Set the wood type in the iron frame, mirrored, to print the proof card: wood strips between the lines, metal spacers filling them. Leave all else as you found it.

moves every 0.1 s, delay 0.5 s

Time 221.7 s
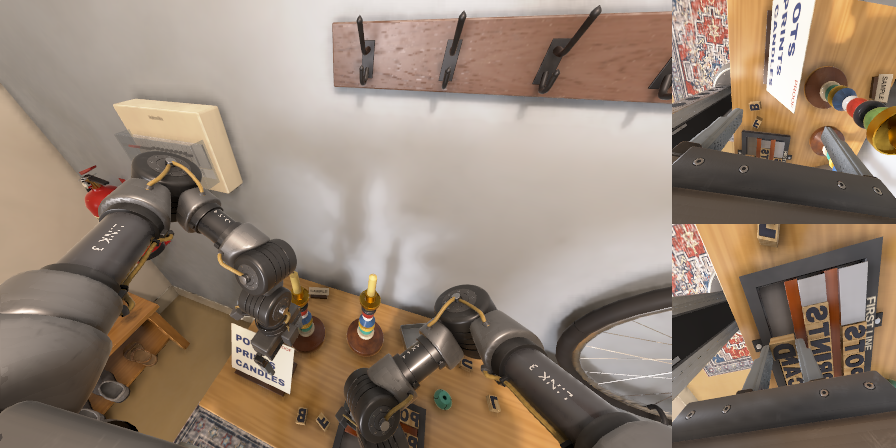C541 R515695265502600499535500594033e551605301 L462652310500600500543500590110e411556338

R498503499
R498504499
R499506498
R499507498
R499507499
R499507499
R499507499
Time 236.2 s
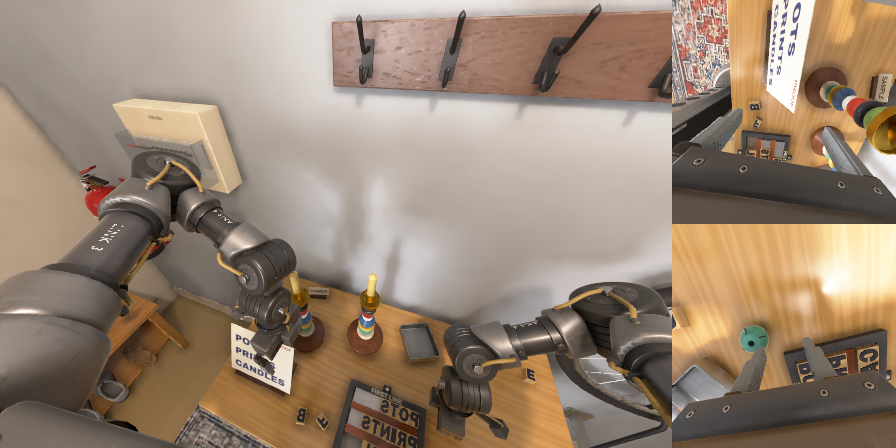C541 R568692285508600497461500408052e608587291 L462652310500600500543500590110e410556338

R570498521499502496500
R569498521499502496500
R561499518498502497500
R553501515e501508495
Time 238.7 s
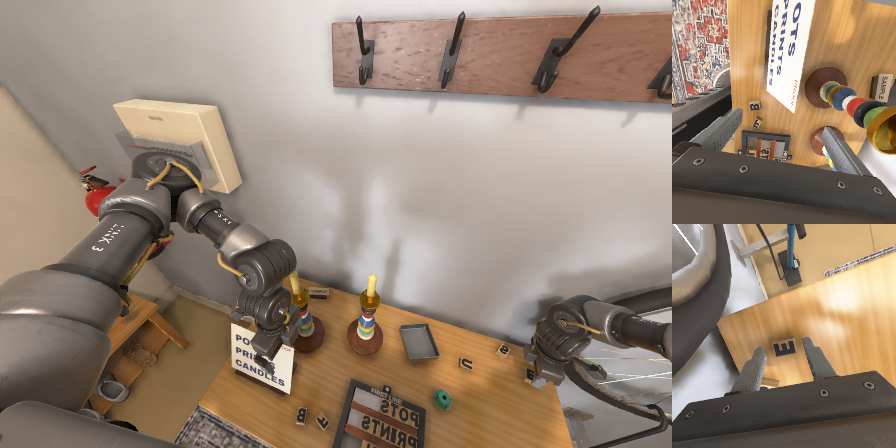C541 R639700308517598491455500411052e627583272 L462652310500600500543500590110e410556338

R498500497500500500460
R498500497500500500460
R497500497499500500460
R497499497499501500460
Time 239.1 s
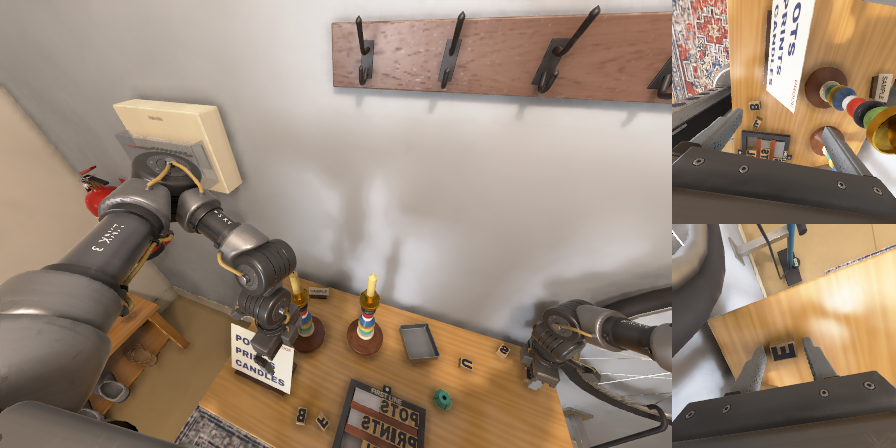C541 R639703308517598491455500411052e626584273 L462652310500600500543500590110e410556338

R497499497500501499490
R497500497500500499490
R497500497500500500490
hold
hold
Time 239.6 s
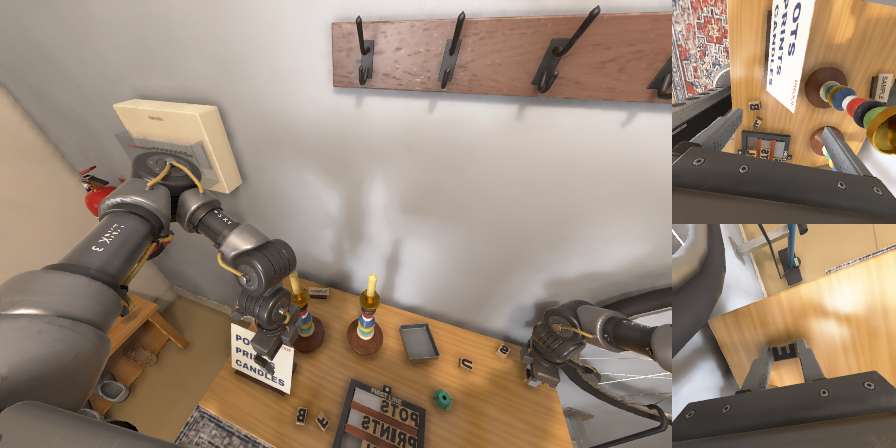C541 R639703308517598491455500410033e626584273 L462652310500600500543500590110e410556338

hold
hold
hold
hold
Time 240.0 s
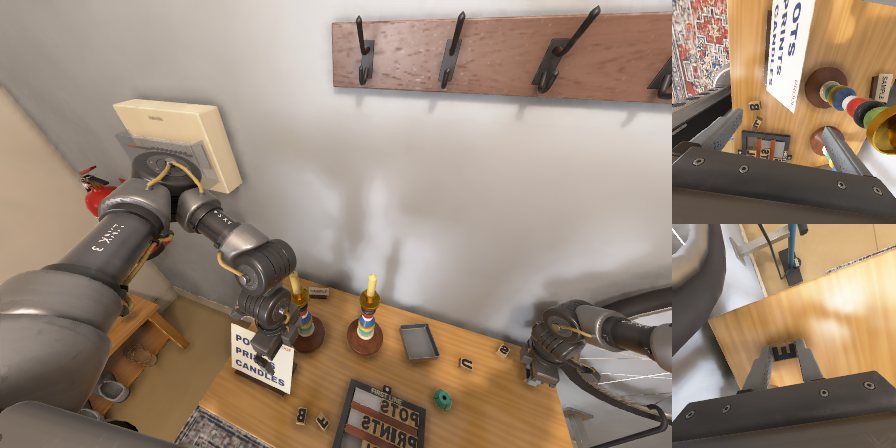C541 R639703308517598492455501411033e627584272 L462652310500600500543500590110e410556338

R498499497
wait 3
R496491496499501500500
R493482495499503500500
R481477492499510500500
R467478488499519500500
R454482484499527500500
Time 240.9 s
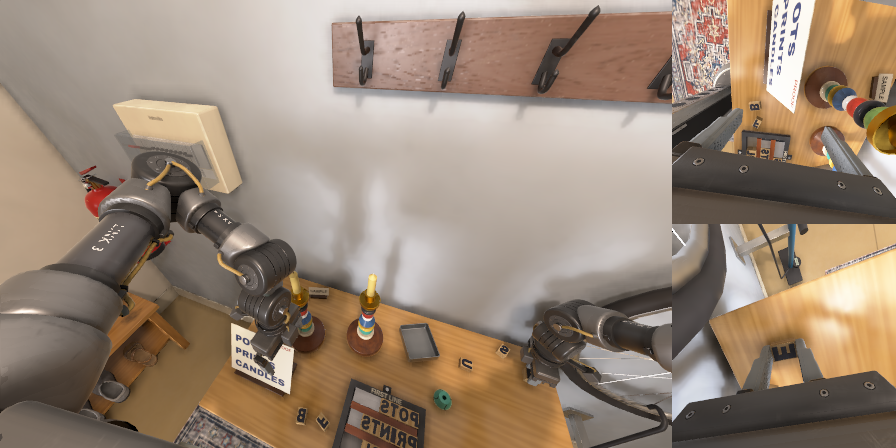C541 R639703308517598492455501411033e627584272 L462652310500600500543500590110e410556338

R448487482499531500500
R443491481499533500500
R442494481500534499500
R443495481500534499500
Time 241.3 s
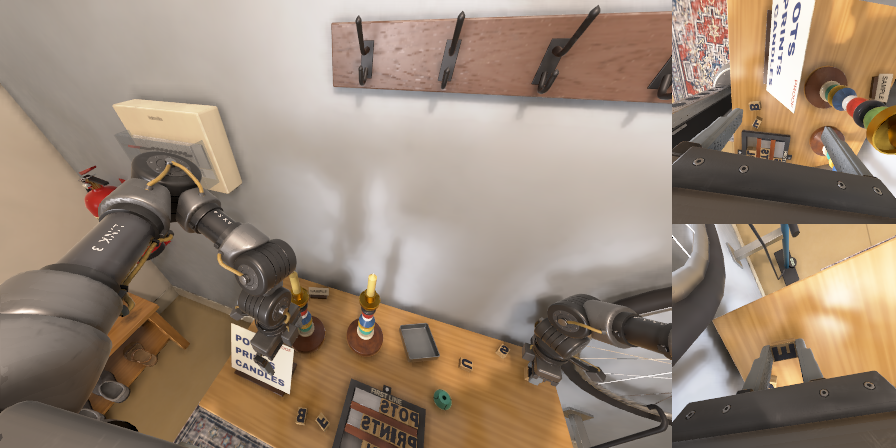C541 R633695306516598490444500417033e629580271 L462652310500600500543500590110e410556338

R443496481500533500500e494511503
R442497481500533501500
R441499481499533500500
R442499482499533500500
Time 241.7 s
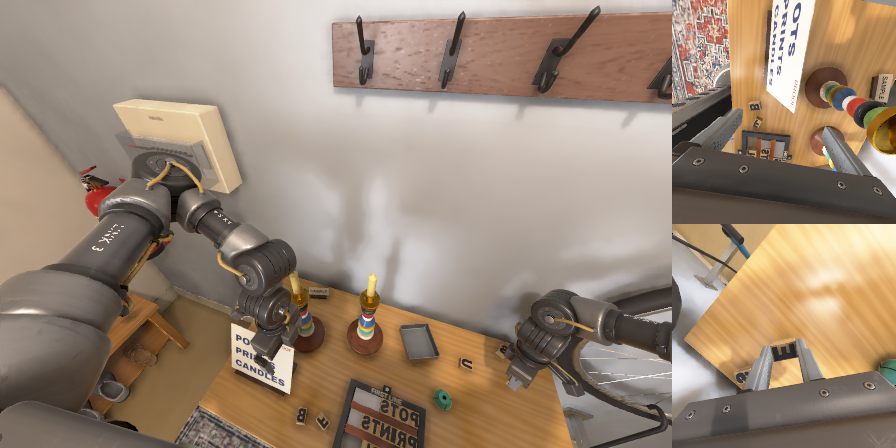C541 R613690300510598484414501448033e628582271 L462652310500600500543500590110e410556338

R441500483499533500500
R441500483500533500500
R442501483500533500500
R442501482500534500500
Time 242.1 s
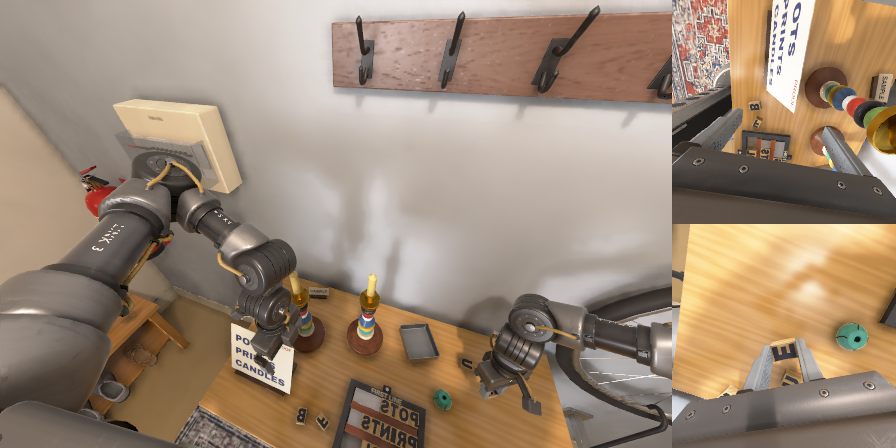C541 R591689293502598482400501491033e625587274 L462652310500600500543500590110e410556338

R442501483500534500500e491516499
R443501484500534500500
R444502485499533500500
R444502484499534500500
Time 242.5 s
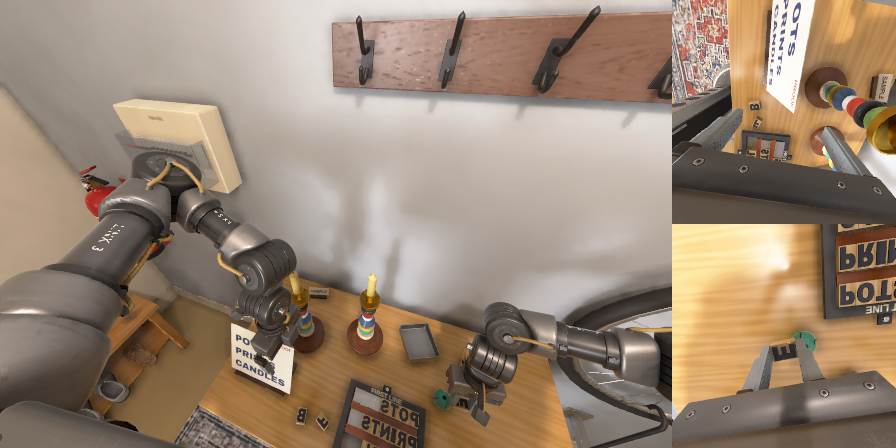C541 R569689286494598483406500535033e618595276 L462652310500600500543500590110e410556338

R445502485500535499500
R446502485500536499500e483517499
R447503485500536500500e481510505
R448504486499536500500e479510505
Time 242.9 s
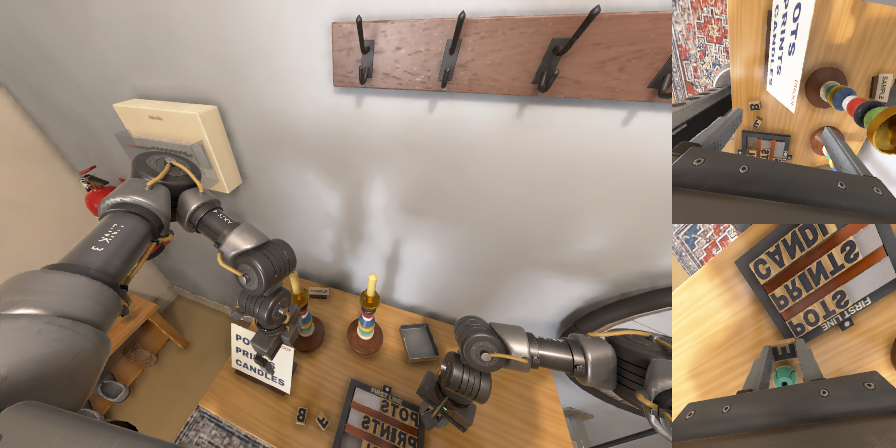C541 R547690280487598487431500573033e608604280 L462652310500600500543500590110e410556338

R451504487499536500500e477508505
R457505488499533500500e480505504
R464507489500529500500
R473509491500522499500
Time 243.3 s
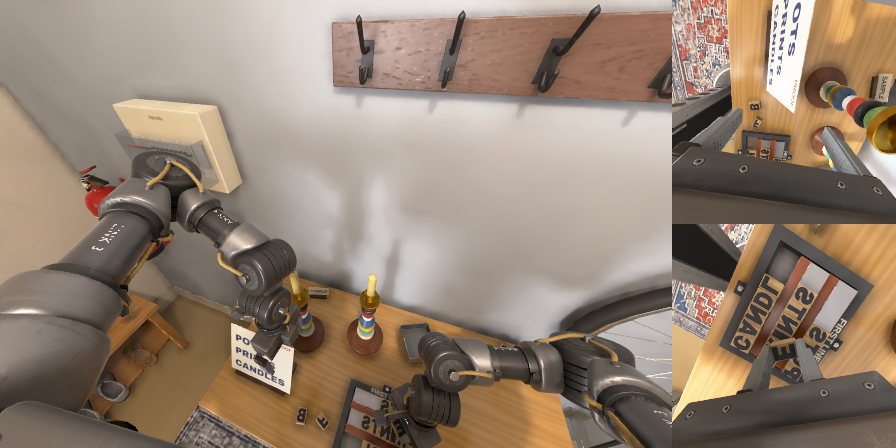C541 R526691275482598495473500596033e592613285 L462652310500600500543500590110e410556338

R481510493499516499500
R489509496500510500500
R494509497500506500500
R497506498
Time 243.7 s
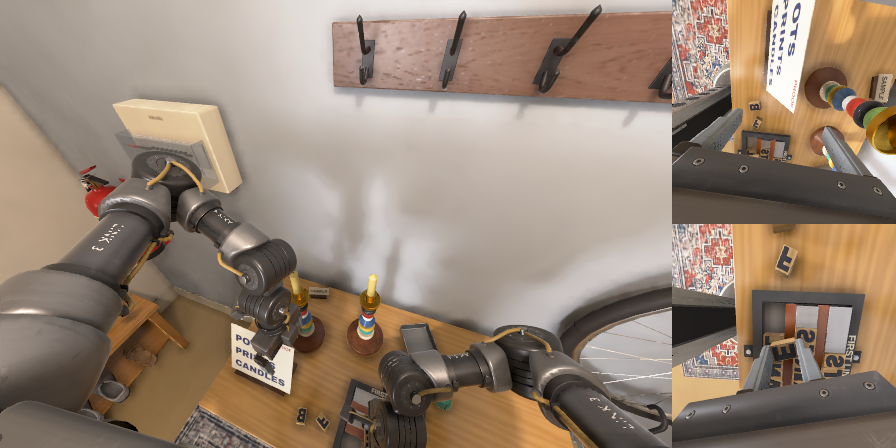C541 R510693271482598503518500598033e573618289 L462652310500600500543500590110e411556338

R498503498
hold
hold
R498501498
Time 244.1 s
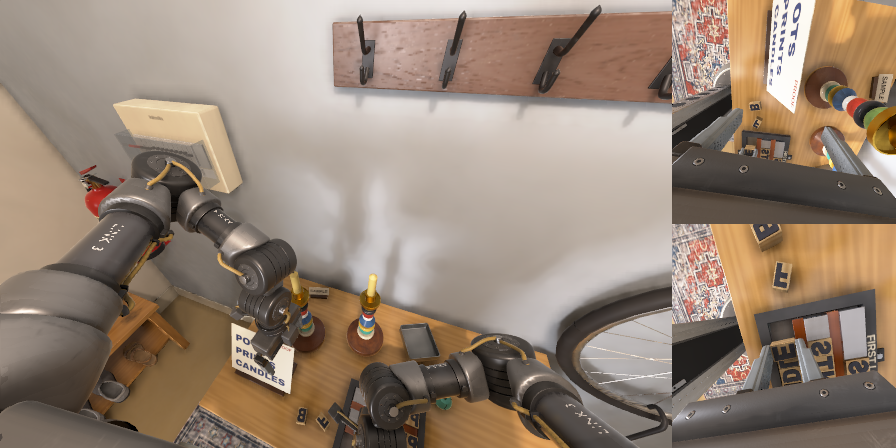C541 R504697270483598506534500594033e567623286 L462652310500600500543500590110e411556338

R498502498499501500500
R498504498
R499505498
R500506498
R501505499
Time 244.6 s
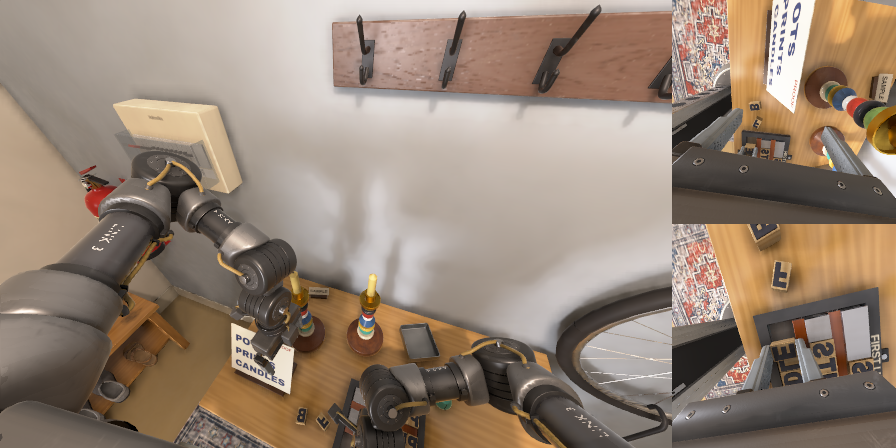C541 R504697270483598506534500594033e568623285 L462652310500600500543500590110e411556338

R502504499
R502503498
R501502498
R500502498
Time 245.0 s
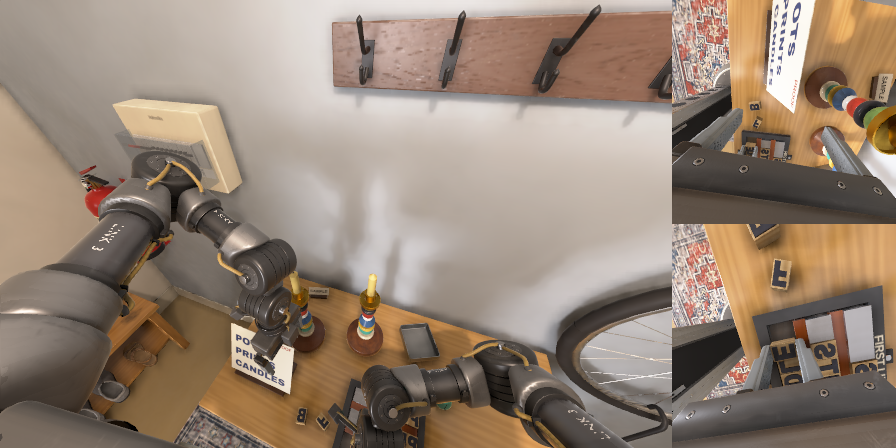C541 R504699269482598506535501594033e569624284 L462652310500600500543500590110e411556338

R500503498
hold
hold
hold
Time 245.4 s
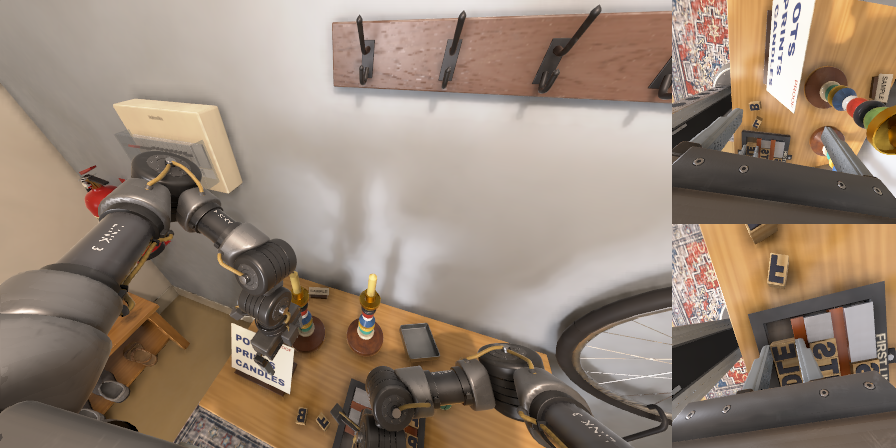C541 R505700270482598506535501594033e571625283 L462652310500600500543500590110e411556338

R500501498500500499510
R500501498500500499508
hold
hold
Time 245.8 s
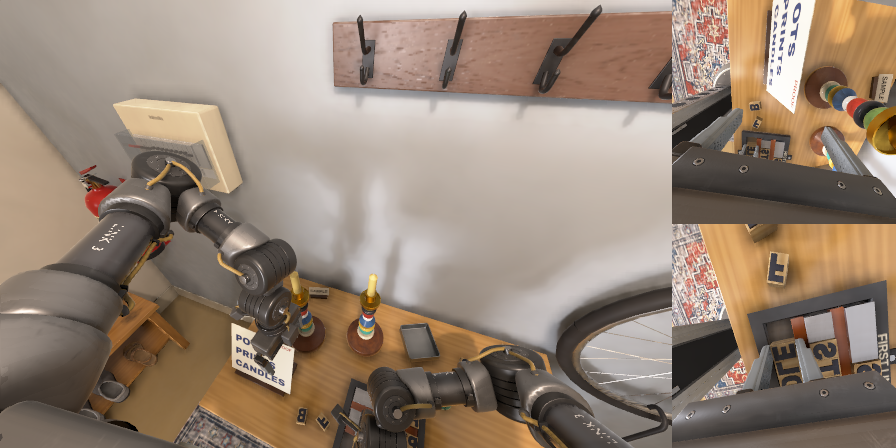C541 R506701270482598506535501594033e571625282 L462652310500600500543500590110e411556338

R498497499
R498490499
R503484501
R516482506499502499500
R532483513499504498519
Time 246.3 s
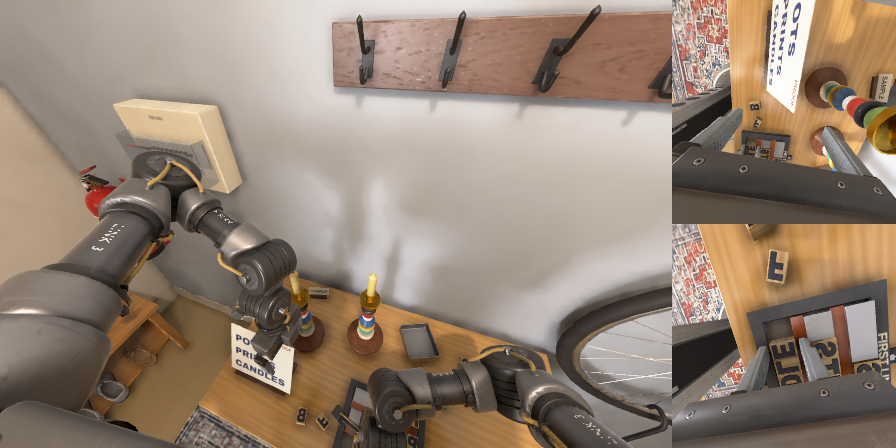C541 R506701270482598506535500594041e571625282 L462652310500600500543500590110e410556338

R548488520498506497500e573469497
R559492525498507497500e584466488
R563496526499507497500e587466477
R563498526499507497500
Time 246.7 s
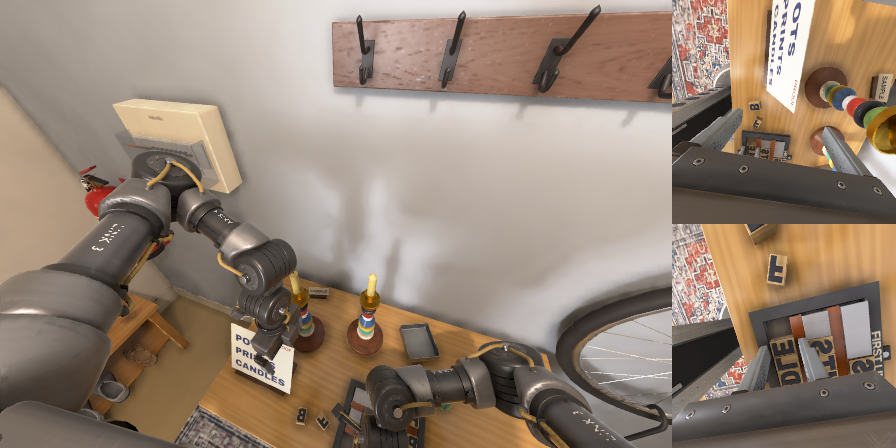C541 R507697270482598506535500594041e572622285 L462652310500600500543500590110e411556338

R562498526499507497500
R562498526498508497500
R563498527498508496500
R563499527498508497500
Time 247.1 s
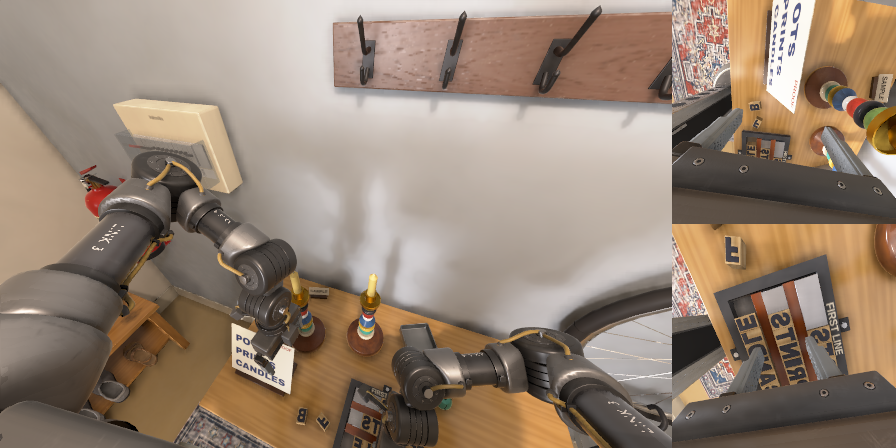C541 R527693279486599506543501590060e593612285 L462652310500600500543500590110e411556338

R563499527498508497500
R563498526498508497500e534473475
R562498526498508497500e527475481
R562498526498508497500e521479485
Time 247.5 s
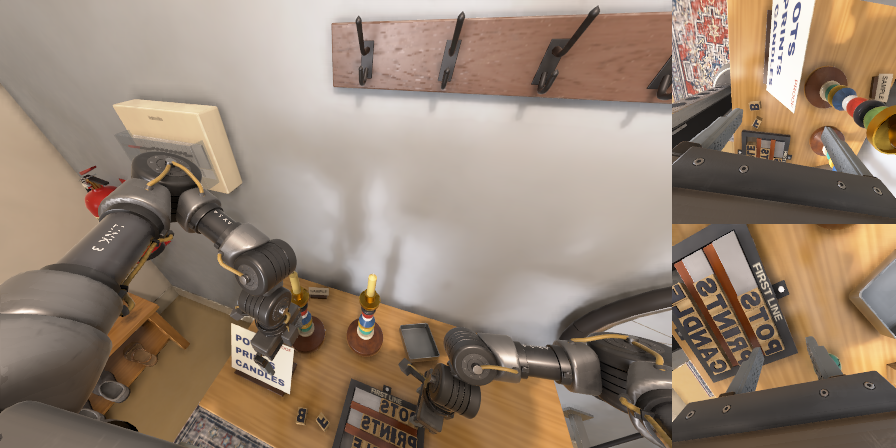C541 R553692291490599506552500586060e614602277 L462652310500600500543500590110e410556338

R562499526498508497500e514484490
R561499526498507497500
R562499526498507497500
R557500523498507498500
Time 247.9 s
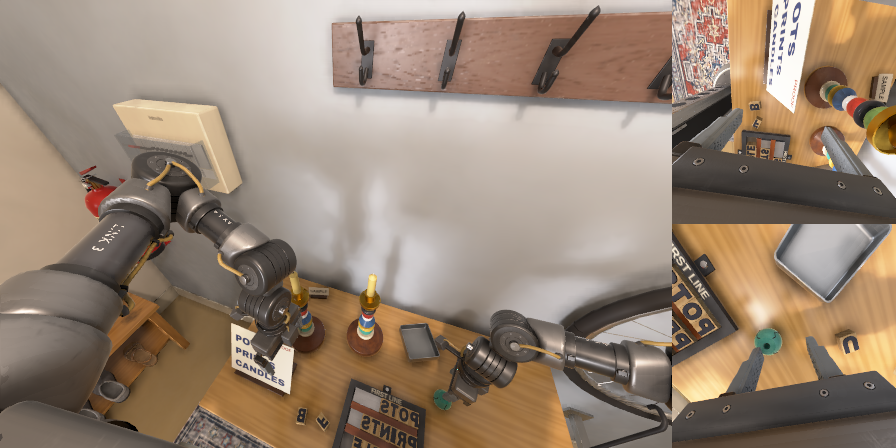C541 R578692302494600504560500580060e625592269 L462652310500600500543500590110e410556338

R548501520498506498500
R539503516498505498500
R528505511499504498500
R519507506
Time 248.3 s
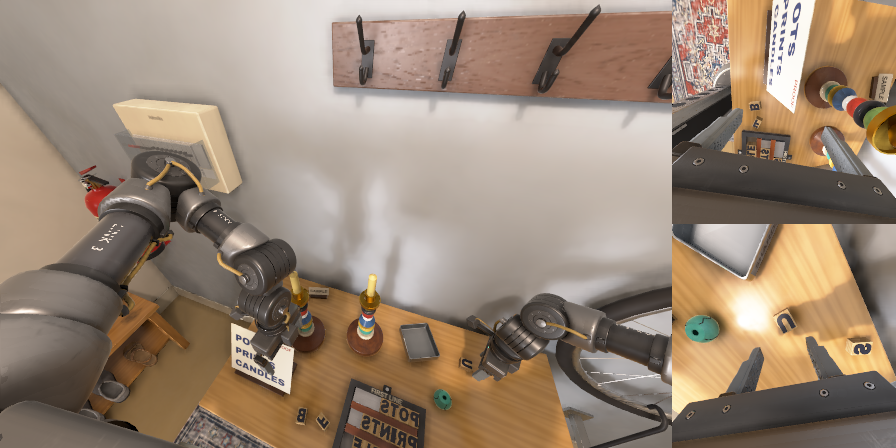C541 R604691313498600502568500573060e629586267 L462652310500600500543500590110e410556338

R508508501499501499500
R501507498
R497505497
hold
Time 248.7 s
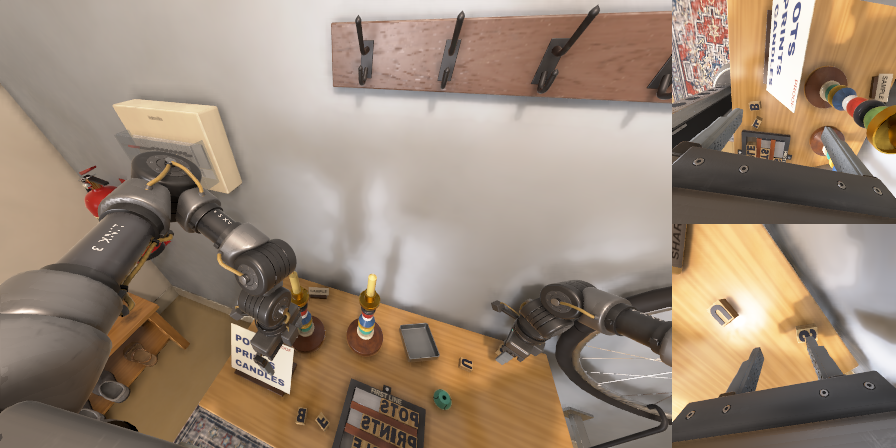C541 R624692322500600499574501568060e627586270 L462652310500600500543500590110e410556338

R494501497
hold
hold
hold
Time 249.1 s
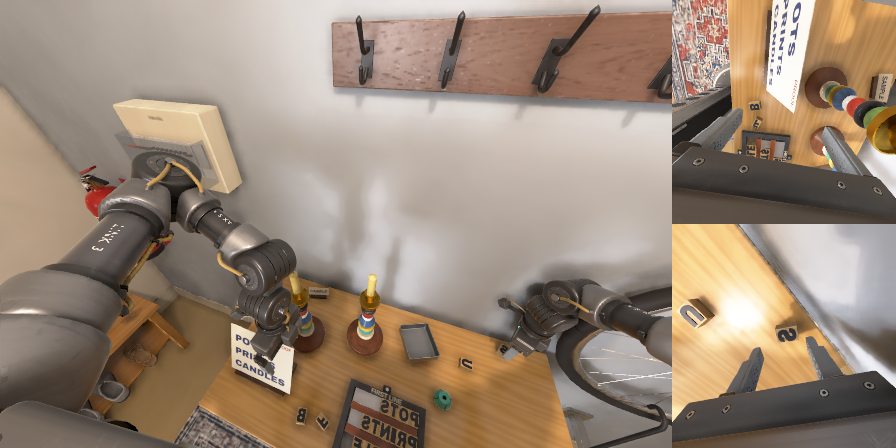C541 R629695324501600499575500566060e625587272 L462652310500600500543500590110e410556338

hold
hold
R492500496
hold
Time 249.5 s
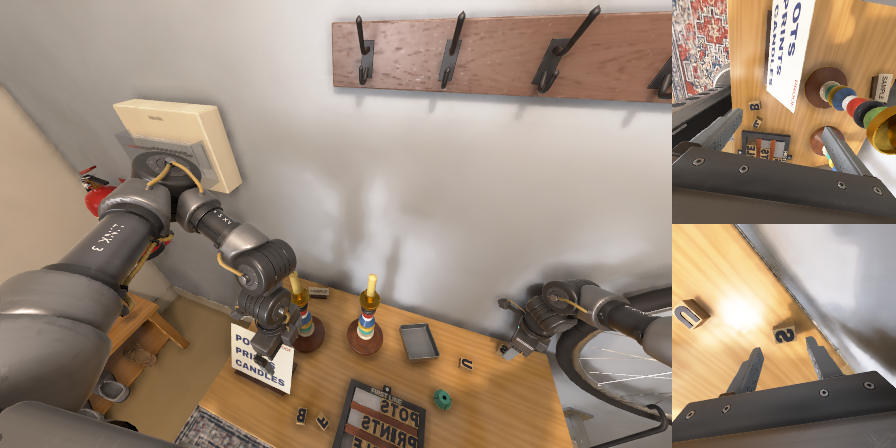C541 R629695324501600499575500566060e625588272 L462652310500600500543500590110e410556338

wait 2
R491506496500500501500
R490513497500501502500
R489517497500501502500
R490516497
R490513496
R491508496
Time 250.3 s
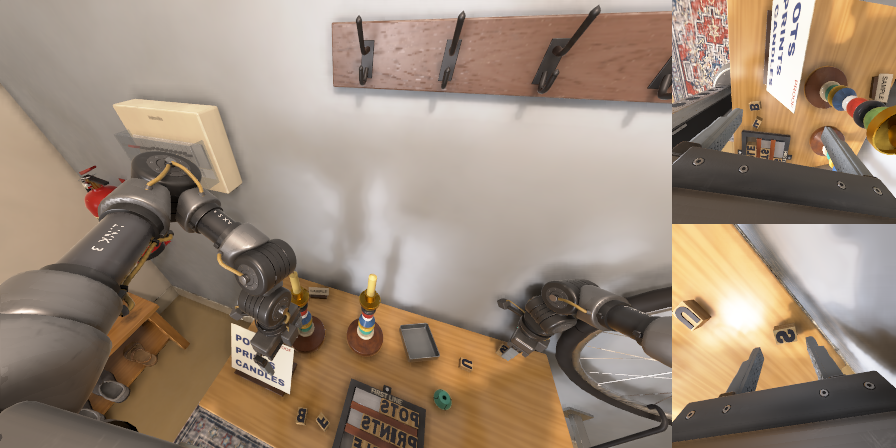C541 R629695324501600499575500566060e625588272 L462652310500600500543500590110e410556338

hold
hold
hold
R489500495499499502460
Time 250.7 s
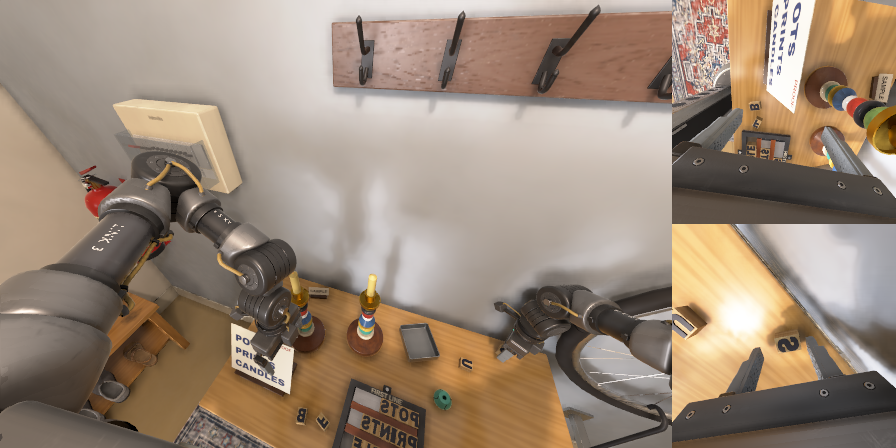C541 R627702324500600500576501565060e622592274 L462652310500600500543500590110e410556338

R489500495499499502460
R489500495499499501460
R488499495500498501460
hold
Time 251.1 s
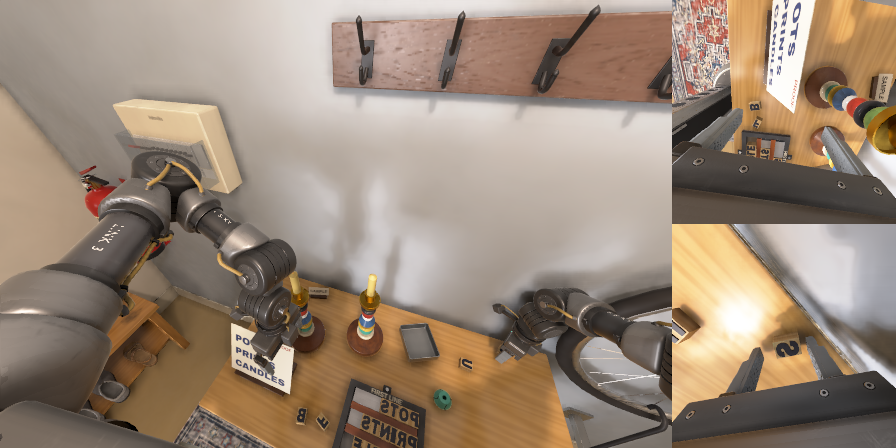C541 R628703325500600500577500564060e621593274 L462652310500600500543500590110e410556338

hold
hold
hold
R490493496
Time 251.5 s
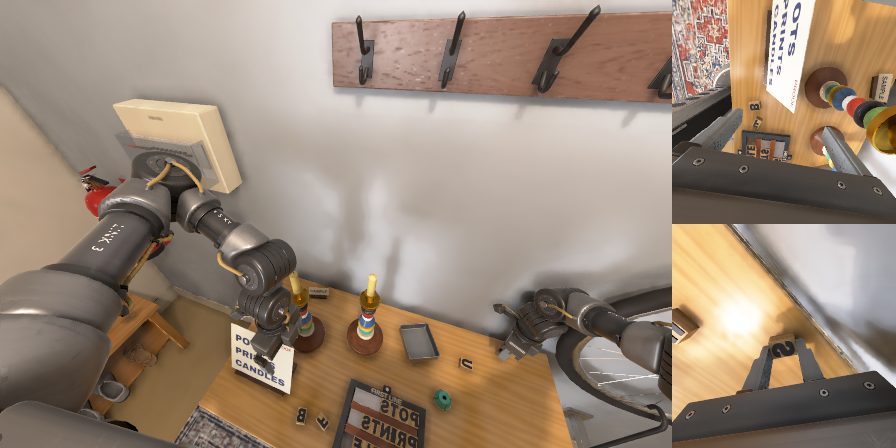C541 R628703324500600500577500564033e621593274 L462652310500600500543500590110e410556338

R490485495499497501500
R482480492499490500500
R467481488499480500500e502489504
R454484485500470500500
R450487483500465501500
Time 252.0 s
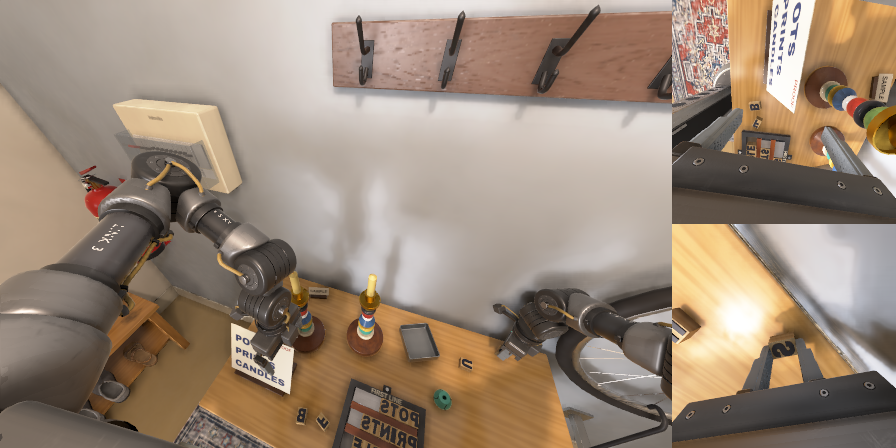C541 R628702324500600500577500564033e622593273 L462652309500600500543500590110e410556338

R450490482499464501500
R450492482499463500500
R450494482499462500500
R450495482499462500500
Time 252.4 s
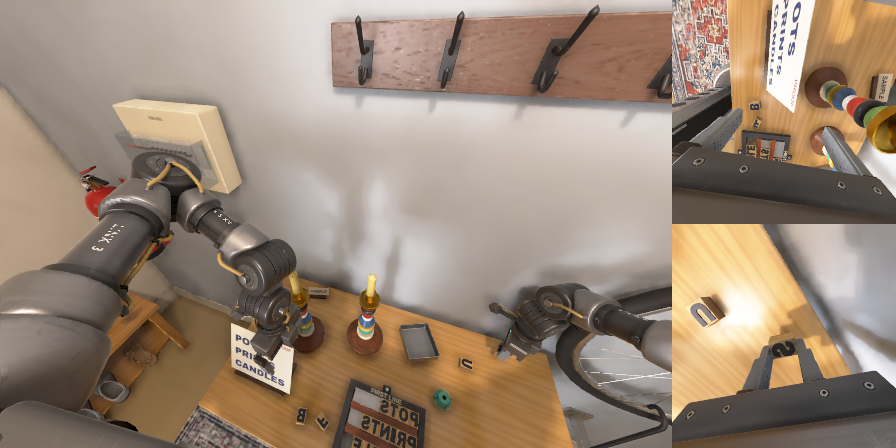C541 R618695322500600501559500581033e626587272 L462652310500600500543500590110e410556338

R450495482499462500500e491499512
R450496482500462500500e490499513
R450496482500461500500e489500513
R450497482499461500500e487502514
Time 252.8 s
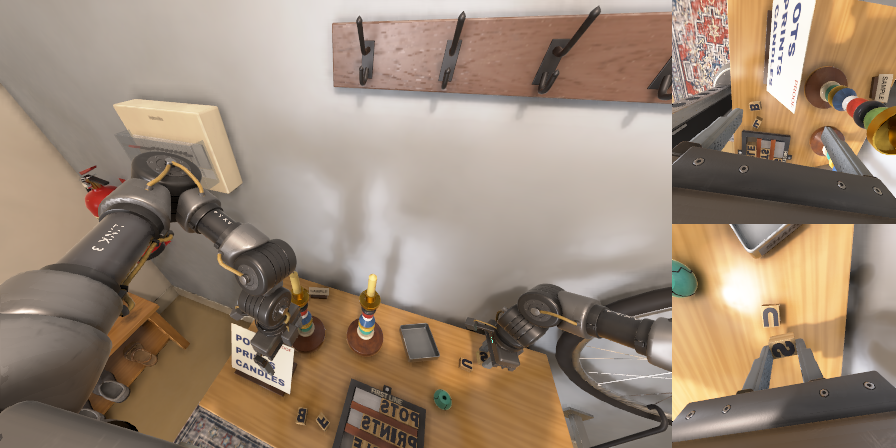C541 R600692315500600500512500599033e625585274 L462652310500600500543500590110e410556338

R451498482499461500500e485503514
R452499482499461500500e485502514
R451499482499461500500
R451499481499461500500
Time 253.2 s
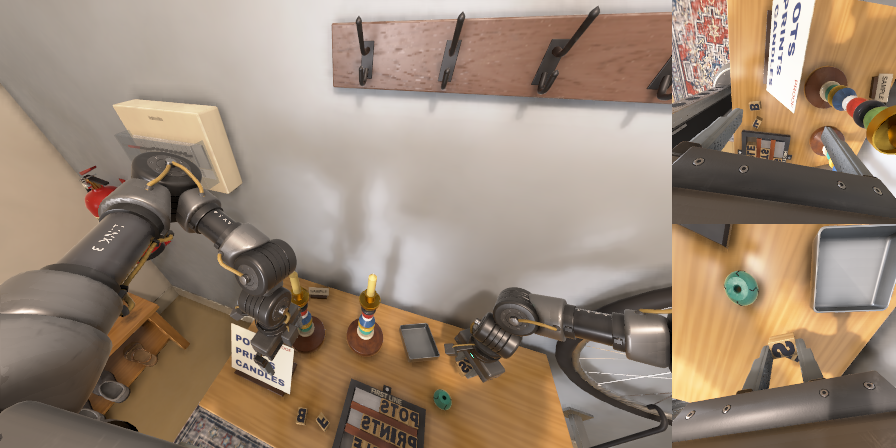C541 R581690308500600500460500591033e619585281 L462652310500600500543500590110e410556338

R452499481500461500500
R452500481500461500500
R452500480499461500500
R452501480499462500500
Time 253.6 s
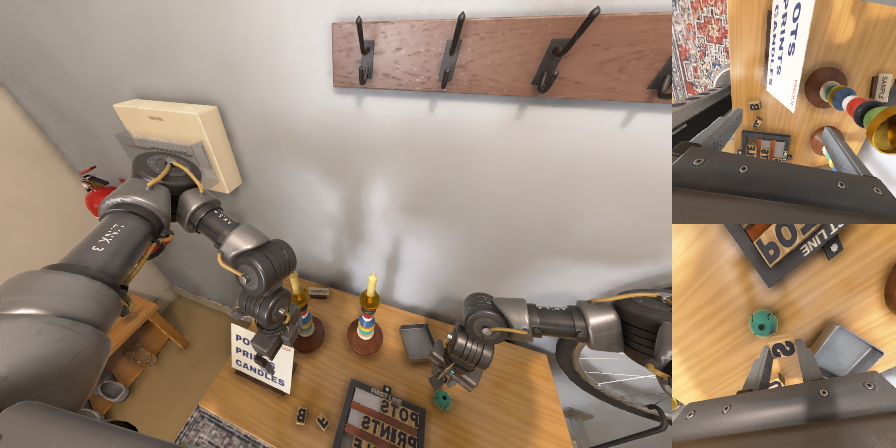C541 R562689302500600499418500557033e608587291 L462652310500600500543500590110e410556338

R451501479500462500500e474504510
R452501479500462500500e473502509
R452501478500462500500e471502508
R452502477500462500500
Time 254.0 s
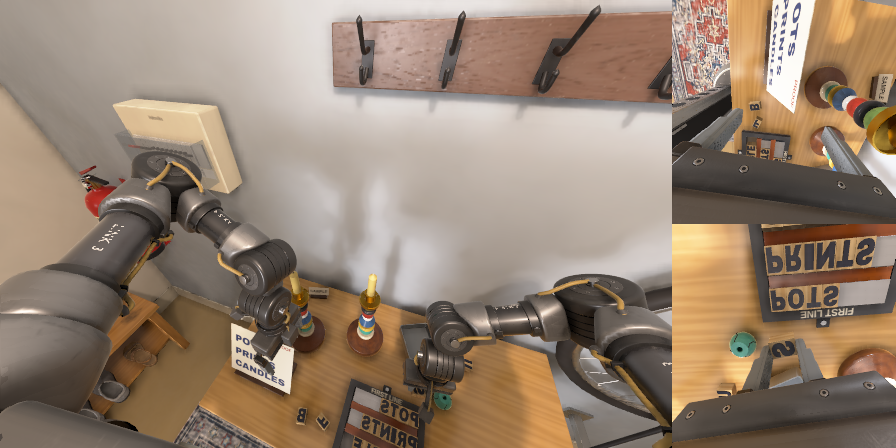C541 R544689295500600499400500506033e592590299 L462652310500600500543500590110e410556338

R452503475500463500500
R454504476499464500500
R457505477499468500500
R463506480500472500500
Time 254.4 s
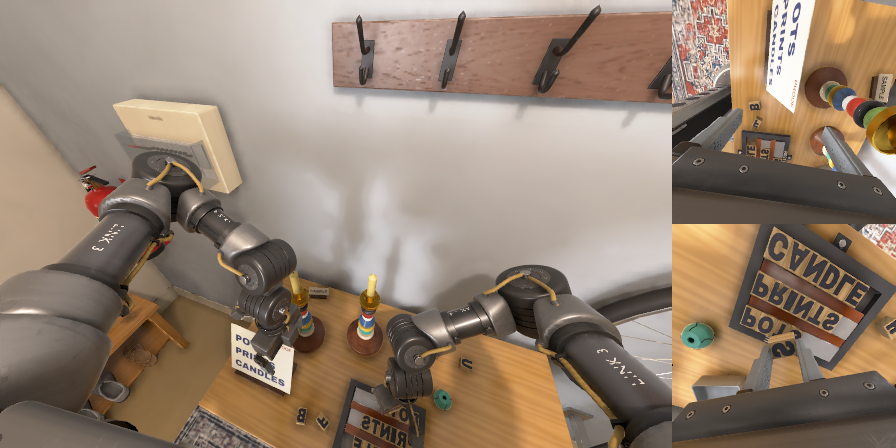C541 R526689287500600499411500455033e570593305 L462652310500600500543500590110e411556338

R471508483500479500500
R479508487500484500500
R486508491500490500500
R492508495500495500500e521506499
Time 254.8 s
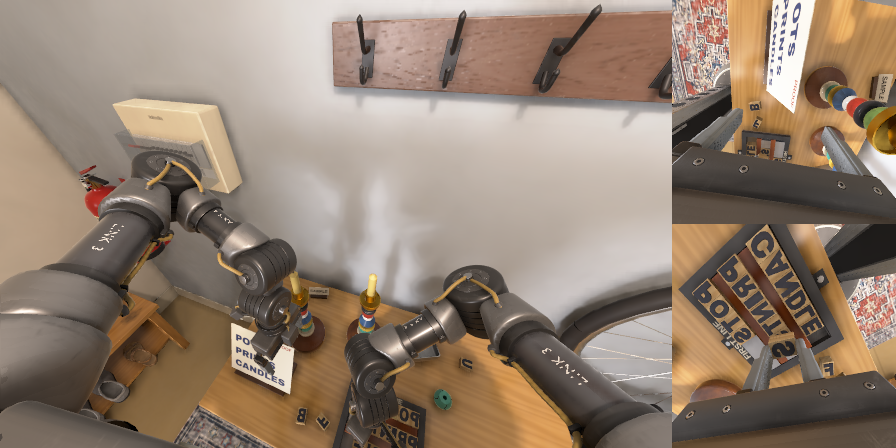C541 R508690278500600499443499418033e549596306 L462652310500600500543500590110e411556338

R496506498500498500500e528508499
R498504499e531507500
Re529503502
R499502499
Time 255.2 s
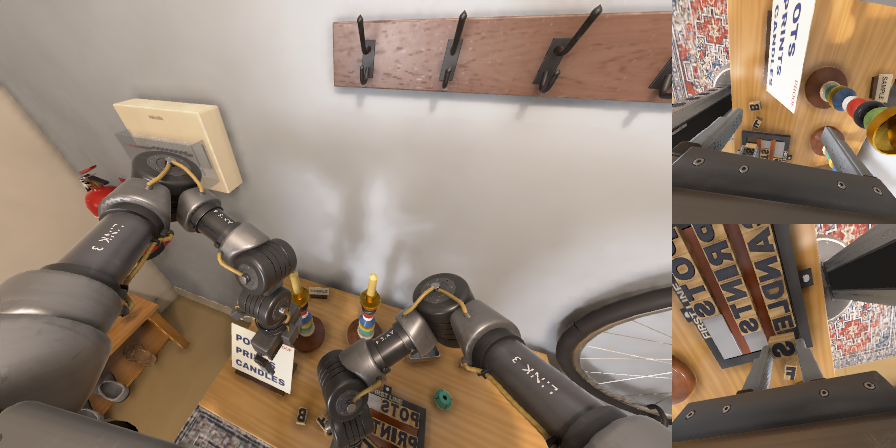C541 R499693273500600499464500407033e538599303 L462652310500600500543500590110e411556338

hold
hold
hold
hold
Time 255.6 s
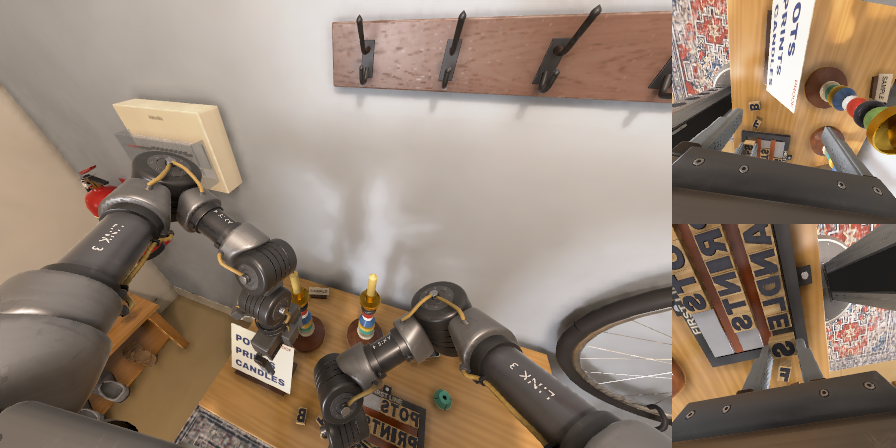C541 R498694272500600499466500406033e539603301 L462652310500600500543500590110e411556338

R499502499
R500503499
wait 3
R498501499500500499500
R498501498
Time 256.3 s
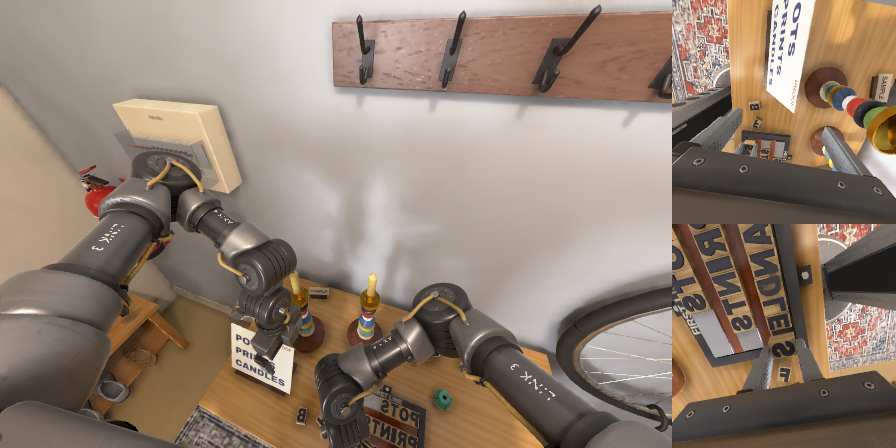C541 R498695272500600499466500406033e539603301 L462652310500600500543500590110e411556338

R498502498501500499500
R499504498
R499506499
R499507499
R499507499
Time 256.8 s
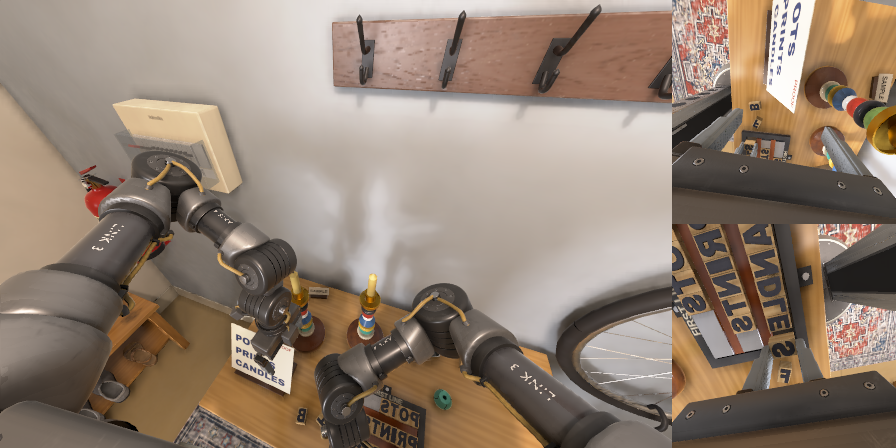C541 R498695272501600500466500406033e539603301 L462652310500600500543500590110e411556338

R499507499
R499508500
R499508499
R499508499
